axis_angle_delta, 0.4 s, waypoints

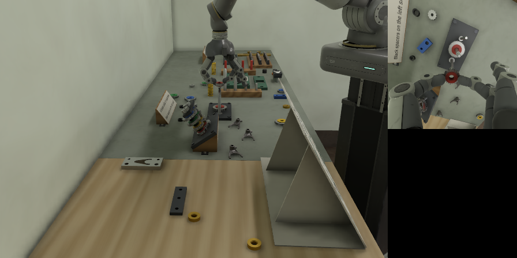R 265 -467 146, 0 0 -100, -93 37 0, 25, tips 0 -27 159, 30 95 176, 0 22 161, -30 94 176. Base. Camera 1195 663 552, -53 -76 -38, -81 58 -3

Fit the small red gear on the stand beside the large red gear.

position: -0.1 0.0 -6.6; rotation: -0.33 -0.73 0.60 0.1; gripper: 1.1; thumb: 0.0 0.9 -0.4; index: 0.0 0.0 0.0; middle: 0.0 -1.3 -0.6; ring: 0.0 0.0 0.0
base: 0.0 0.0 0.0
